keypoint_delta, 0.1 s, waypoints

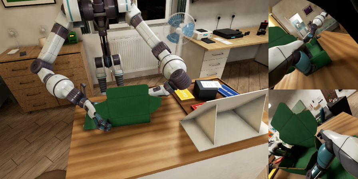R -160 597 625, 93 35 13, 12 6 -99, 119, tips 21 -44 130, 30 160 130, 6 161 131. L 44 588 647, -24 97 -1, 96 24 11, 1, tips 23 -43 152, 24 -75 154, 9 -56 79. Base. Camera 640, -3 57 82, 100 5 0

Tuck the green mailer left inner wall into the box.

R500499500500501500500503500t501500500i500500500m500500500 L499500501498500498506502499t504476491i504525490m500500501 B500500500
